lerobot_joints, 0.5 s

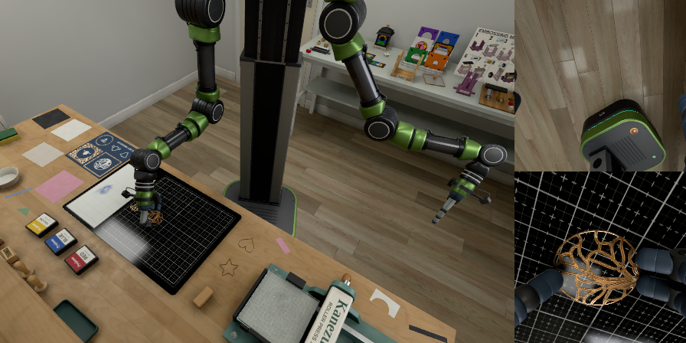R joints 21 -4 99 19 -58 150, 486 -343 10, 1 0 -100, -100 -8 -1, 54, tips 0 -37 132, 12 34 133, -12 34 133. L joints 72 30 66 39 -108 76, 311 716 86, 1 1 -100, 76 -64 0, 126, tips 0 75 145, 12 -74 147, -12 -74 147. Torso joints 637. Base. Camera 1044 95 898, -70 -8 -71, -15 99 4
{"right_j1.pos": 21.1, "right_j2.pos": -3.9, "right_j3.pos": 98.6, "right_j4.pos": 19.1, "right_j5.pos": -58.4, "right_j6.pos": 149.8, "right_grip.pos": 43, "right_thumb_x.pos": 0.0, "right_thumb_y.pos": -36.8, "right_thumb_z.pos": 132.0, "right_index_x.pos": 11.5, "right_index_y.pos": 33.8, "right_index_z.pos": 133.2, "right_middle_x.pos": -11.5, "right_middle_y.pos": 34.4, "right_middle_z.pos": 133.2, "left_j1.pos": 72.1, "left_j2.pos": 30.0, "left_j3.pos": 66.0, "left_j4.pos": 39.2, "left_j5.pos": -108.1, "left_j6.pos": 75.9, "left_grip.pos": 100, "left_thumb_x.pos": 0.0, "left_thumb_y.pos": 75.2, "left_thumb_z.pos": 145.4, "left_index_x.pos": 11.5, "left_index_y.pos": -74.1, "left_index_z.pos": 146.5, "left_middle_x.pos": -11.5, "left_middle_y.pos": -74.1, "left_middle_z.pos": 146.5, "t1.pos": 636.7, "forward.pos": 0.0, "left.pos": 0.0, "turn_left.pos": 0.0}

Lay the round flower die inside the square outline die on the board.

{"right_j1.pos": 21.0, "right_j2.pos": -4.0, "right_j3.pos": 102.7, "right_j4.pos": 18.0, "right_j5.pos": -62.5, "right_j6.pos": 151.4, "right_grip.pos": 31, "right_thumb_x.pos": 0.0, "right_thumb_y.pos": -27.1, "right_thumb_z.pos": 130.0, "right_index_x.pos": 11.5, "right_index_y.pos": 27.8, "right_index_z.pos": 132.2, "right_middle_x.pos": -11.5, "right_middle_y.pos": 28.5, "right_middle_z.pos": 133.0, "left_j1.pos": 72.1, "left_j2.pos": 30.0, "left_j3.pos": 65.9, "left_j4.pos": 39.2, "left_j5.pos": -108.1, "left_j6.pos": 75.9, "left_grip.pos": 100, "left_thumb_x.pos": 0.0, "left_thumb_y.pos": 75.2, "left_thumb_z.pos": 145.4, "left_index_x.pos": 11.5, "left_index_y.pos": -74.1, "left_index_z.pos": 146.5, "left_middle_x.pos": -11.5, "left_middle_y.pos": -74.1, "left_middle_z.pos": 146.5, "t1.pos": 636.7, "forward.pos": -0.1, "left.pos": 0.1, "turn_left.pos": 0.0}
